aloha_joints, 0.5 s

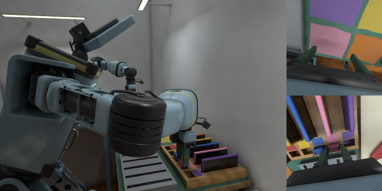R joints 104 52 -86 107 -99 86 -126, 486 -263 856, 0 0 -100, 2 -100 0, 37. L joints 5 115 20 125 107 -74 42, 387 373 983, 0 0 -100, 0 -100 0, 110. Torso joints 407. Base. Camera 242 -774 1176, 20 97 -13, 98 -20 -3
[0.087, 2.010, 0.347, 2.181, 1.876, -1.290, 0.725, 1.00, 1.812, 0.913, -1.505, 1.870, -1.735, 1.499, -2.201, 0.34, 0.407, 0.000, 0.000, 0.000]

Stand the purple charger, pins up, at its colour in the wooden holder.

[0.087, 2.010, 0.347, 2.181, 1.876, -1.290, 0.725, 1.00, 1.888, 0.922, -1.449, 1.913, -1.655, 1.598, -2.169, 0.34, 0.407, 0.000, 0.000, 0.000]
